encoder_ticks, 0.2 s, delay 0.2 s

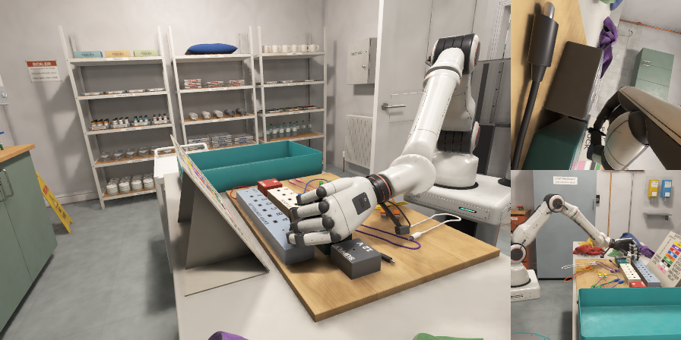R joints -12 37 96 69 -46 -99, 852 -10 78, 46 -80 -39, 88 47 9, 0, tips 23 55 154, 26 80 157, 9 64 89, -14 62 80, -31 59 72. Torso joints 390. Base. Camera 1209 408 388, -53 -80 -29, -82 57 -6
1907,2468,3137,2835,1520,919,0,23,55,154,26,80,157,9,64,89,-14,62,80,-31,59,72,390,0,0,2048

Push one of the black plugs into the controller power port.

1906,2480,3136,2831,1516,930,0,28,77,142,31,60,145,9,64,89,-14,62,79,-30,59,72,390,0,0,2048
